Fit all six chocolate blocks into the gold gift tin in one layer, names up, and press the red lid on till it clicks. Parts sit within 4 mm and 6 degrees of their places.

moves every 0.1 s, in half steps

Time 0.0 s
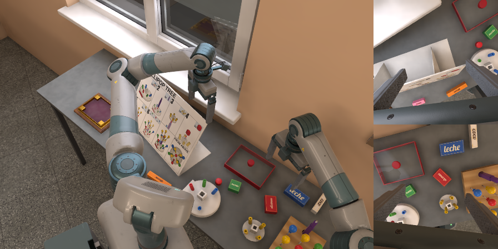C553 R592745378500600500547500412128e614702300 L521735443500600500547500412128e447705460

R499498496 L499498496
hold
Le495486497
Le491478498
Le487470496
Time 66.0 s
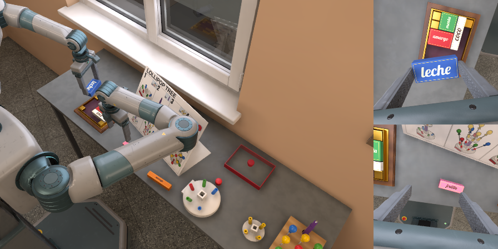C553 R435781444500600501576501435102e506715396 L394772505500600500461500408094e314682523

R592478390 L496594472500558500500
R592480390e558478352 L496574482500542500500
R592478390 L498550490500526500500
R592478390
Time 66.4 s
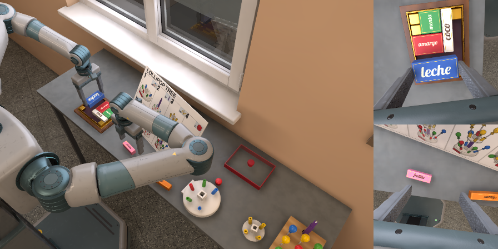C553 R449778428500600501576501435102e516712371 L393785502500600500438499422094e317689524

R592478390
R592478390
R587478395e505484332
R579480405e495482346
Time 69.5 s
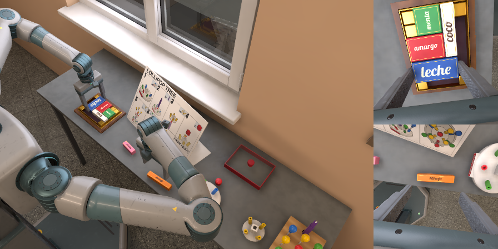C553 R478772395500600500576500435102e518707321 L394796502501600500435501424094e318695525

hold
L500500498500500500514
L500500498500500500509
hold
hold
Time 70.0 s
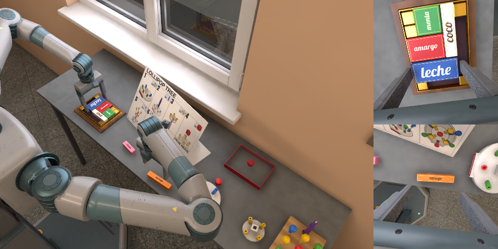C553 R478772395500600500576500435102e518707321 L394796502500600500435500424103e319695525

L498496498
L498480498
L500462498500498500500e498478498
L507446486500488500500e505468497
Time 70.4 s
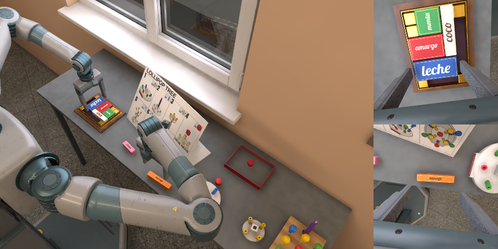C553 R478771395500600500576500435102e518707321 L394793502501600500436501423103e318694525

L518440470500476500500e524464495
L539452441500460500500e556470495
L557468417500448500492e588478492
L568484401500440500500e614484487
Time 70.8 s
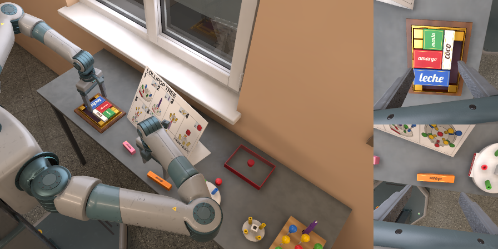C553 R478771395500600500576500435102e518707321 L401785492501600501456501410095e326688524

L573492396500436500500e625492481
L574494393498436500500e627492474
L572496394498436500500
L572496394498436498500
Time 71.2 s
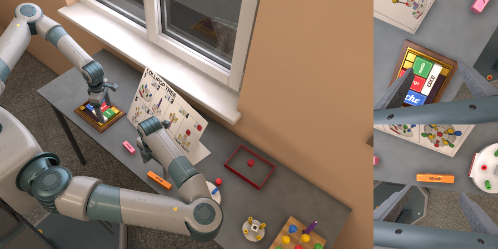C553 R478772395500600500576500435102e518707321 L414785474500600501492501400095e347686520

L572496394500434498500
L572496394500434498500
L572496394500434498500e619504443
L572496394498436498500e616500436
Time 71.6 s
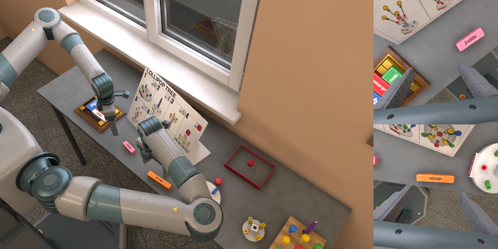C553 R478772395500600500576500435102e518707321 L425784459500600501525501403095e368687513

L571498396498436498500
L565506405498440498500
L555516418500448498500
L538528443500462498500
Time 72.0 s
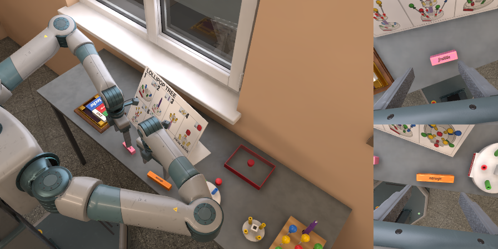C553 R478772395500600500576500435102e518707321 L438786441500600501560501420095e385687502

L522532465500474498500
L509526484
hold
hold
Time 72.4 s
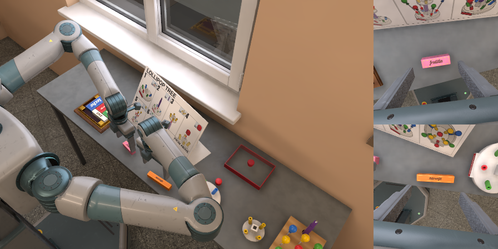C553 R478772395500600500576500435102e518707321 L441790438500600500566500425095e390691499

hold
hold
L500520500500498500500
L502538502498496500500
L500548500
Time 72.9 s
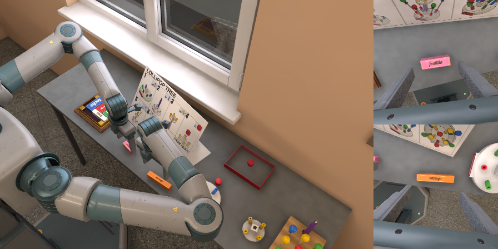C553 R478772395500600500576500435102e518707321 L441793438500600500567500426095e391693499

L500540500
L498528500e505516497
L498516500
L498508500
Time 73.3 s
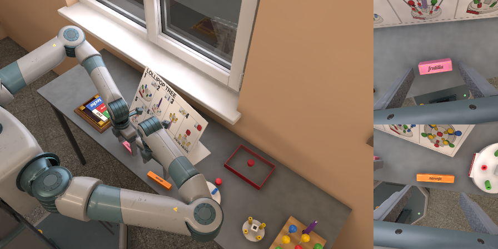C553 R478772395500600500576500435102e518707321 L441798438500600499568500426095e391697499

hold
hold
L498498498500500500461
hold
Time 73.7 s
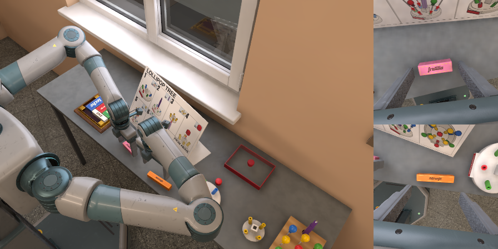C553 R478772395500600500576500435102e518707321 L441799438500600499568500426092e392697498

hold
hold
hold
L496498501
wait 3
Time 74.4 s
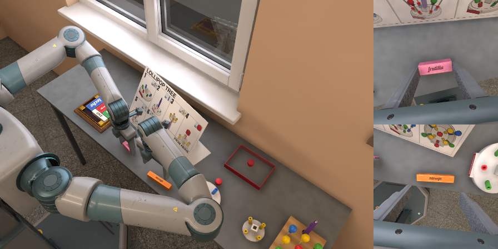C553 R478772395500600500576500435102e518707321 L441799438500600499568500426069e391697498

L498480500
L496462503
L485446515502510500500
L470442533500522500500
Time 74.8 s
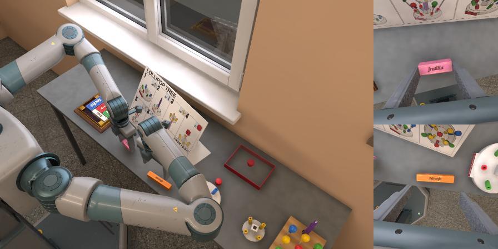C553 R478772395500600500576500435102e518707321 L441796439500600500567500426069e390694499

L450442557500536500500
L436442576500546500500
L424450589500554500500e398462561
L419456594500556502500
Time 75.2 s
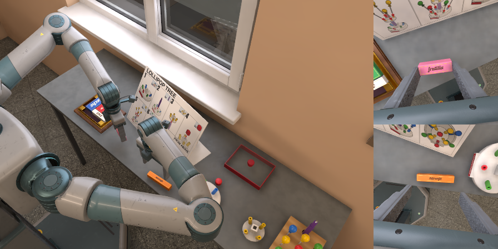C553 R478772395500600500576500435102e518707321 L433786448501600500550500414069e376687508

L417466594500558502500
L417472596500558502500
L418476598502558500500
L416480599502558500500e373488540
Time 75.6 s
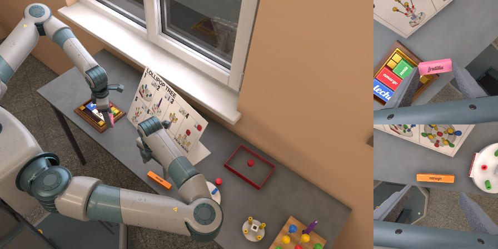C553 R478772395500600500576500435102e518707321 L418780466500600500514499401069e355684517

L416484599502558500500
L416486599500558502500
L416490599500558502500
L416496601500558502500
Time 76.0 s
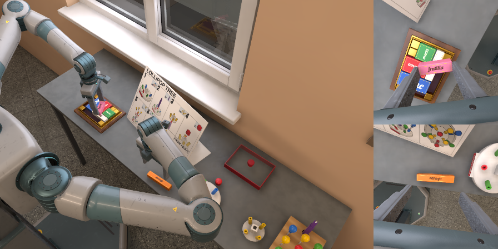C553 R478772395500600500576500435102e518707320 L404778483500600500480500402069e333684523

L414506599502558500500e375516509
L417514596502558500500
L426526586502554500500
L437536572502546502500
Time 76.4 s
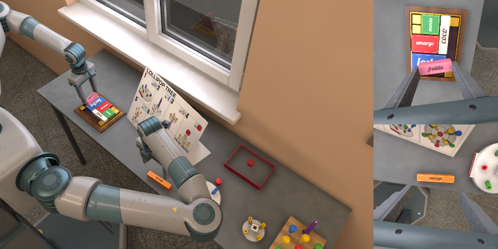C553 R478772395500600500576500435102e518707321 L390780499501600500449500414069e312687523

L457544549500534502500
L473542530500522500500
L488528513502512500500
L495514503
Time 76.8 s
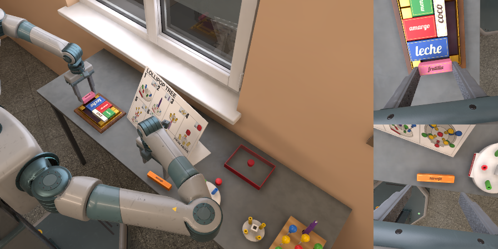C553 R478772395500600500576500435102e518707321 L384786506500600499436499423069e305692524

hold
hold
hold
L500506498498500500500
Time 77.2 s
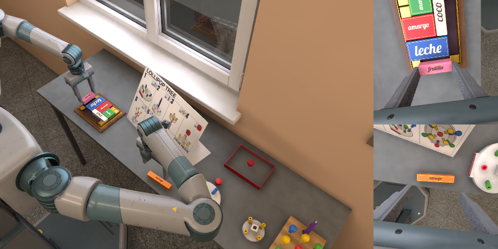C553 R478772395500600500576500435102e518707321 L384788506500600501435500424069e305692524

L500516498
L500522498
L498524498
L498524498e509508502
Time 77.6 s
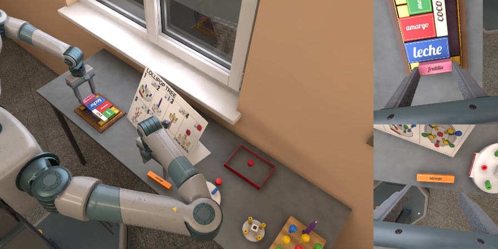C553 R478772395500600500576500435102e518707321 L384791506500600500435499424069e306694524

L498522498
L500520498
L500518498
L500514500
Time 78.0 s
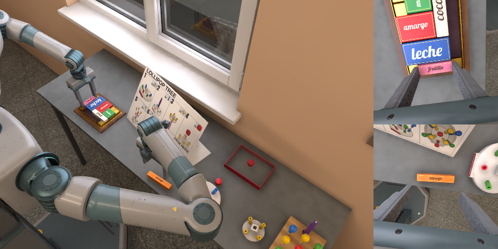C553 R478772395500600500576500435102e518707321 L384795506500600500435500424069e307696524

L498510500
L498504498
hold
hold
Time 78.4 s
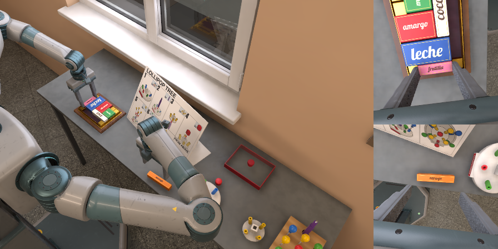C553 R478772395500600500576500435102e518707321 L384796506500600500435500424069e307696524

L500500498500502500514
L500500498500502500509
hold
hold
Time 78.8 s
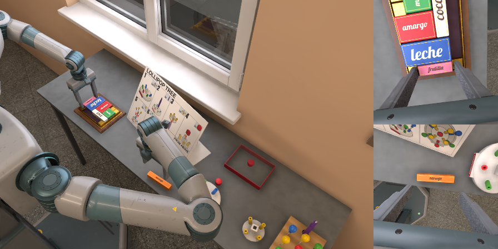C553 R478772395500600500576500435102e518707321 L384796506500600500435500424078e308696524

R500510500500498500525 L498488498
R501534504500496500500 L498472498
R503560505500492500500 L486458501
R505578505500488500500 L464452501
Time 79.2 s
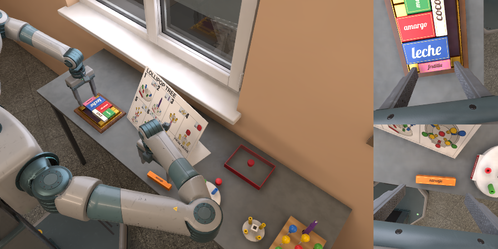C553 R478776396500600500578500437127e518709321 L384793506500600500435500424078e306695524

R505580503500488498500 L431454502
R500570502502490498500 L400462502
R498548500 L378470504e369498465
R498526500502496500500 L368476504
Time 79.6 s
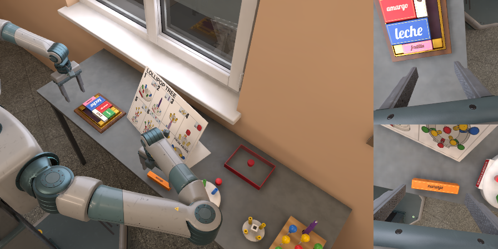C553 R479789397500600500581500442127e518715322 L367786507500600500435500424078e289693520

L372478503
L382480501
L400482502
L421486502
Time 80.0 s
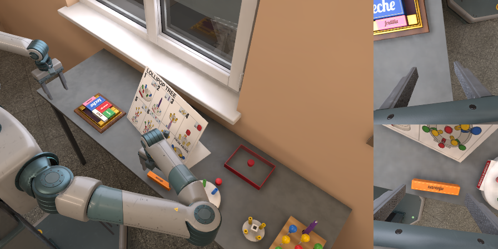C553 R479790397500600500582500443127e518716321 L348782507501600500435500424078e266697510

L447490500
hold
hold
L496498499
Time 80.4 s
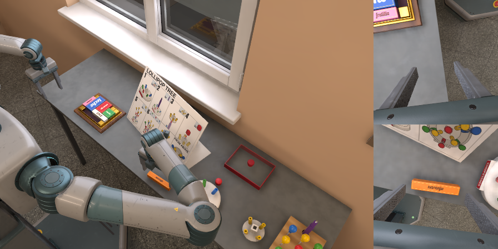C553 R479790397500600500582500443127e518716321 L343782507500600500435500424078e259699506

L498498498
hold
R498502498
R498518498
R498538498e500510508
